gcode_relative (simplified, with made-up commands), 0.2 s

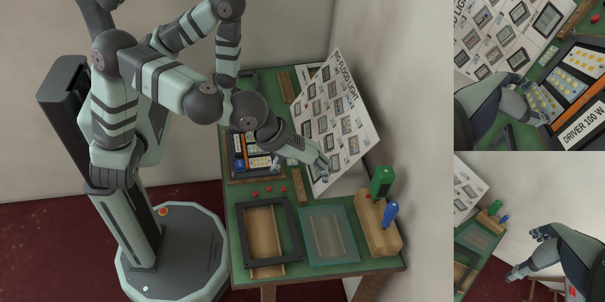R 497 -265 1223, 0 0 -100, 100 0 0, 81, tips 13 -10 103, 18 89 104, 3 90 105, -11 90 102. L 382 188 844, -3 -1 -100, -99 -13 3, 67, tips 13 1 104, 20 -78 105, 5 -78 105, -8 -35 50. Base. Camera 449 -748 1869, -12 63 -77, 99 10 -8

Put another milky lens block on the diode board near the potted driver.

T1 G91 G1 X-0.2 Y-0.3 Z0.0
T2 G91 G1 X-1.4 Y-1.9 Z-5.4 A0.2 B0.2 C1.2 S51.7
